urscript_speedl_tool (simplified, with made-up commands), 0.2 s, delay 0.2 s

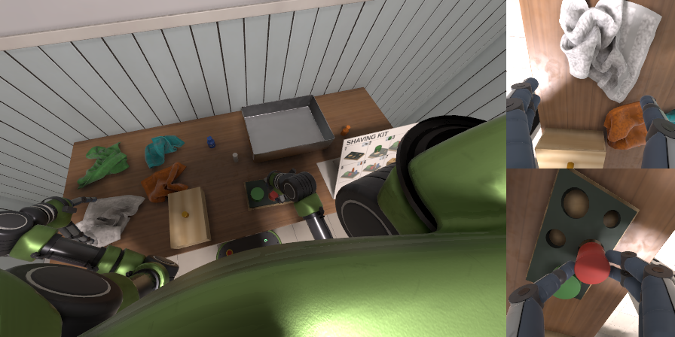R 89 732 237, 0 100 1, 68 0 -74, 36, tips 0 -26 145, 12 27 146, -12 27 146. L -567 646 111, 0 100 0, -23 0 97, 126, tips 0 75 145, 12 -74 147, -12 -74 147. Base. Camera 810, 0 90 43, 100 0 0

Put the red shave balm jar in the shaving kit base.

right: speedl(in_tool([0.003, 0.000, 0.007, 0.00, 0.00, 0.00]), a=5)
right: rq_move(212)
right: set_thumb([0.000, 0.000, 0.000])
right: set_index([0.000, 0.000, 0.000])
right: set_middle([0.000, 0.000, 0.000])
left: speedl(in_tool([0.000, 0.000, 0.000, 0.00, 0.00, 0.00]), a=5)
left: rq_move(0)
left: set_thumb([0.000, 0.000, 0.000])
left: set_index([0.000, 0.000, 0.000])
left: set_middle([0.000, 0.000, 0.000])
set_base([0.000, 0.000, 0.00])
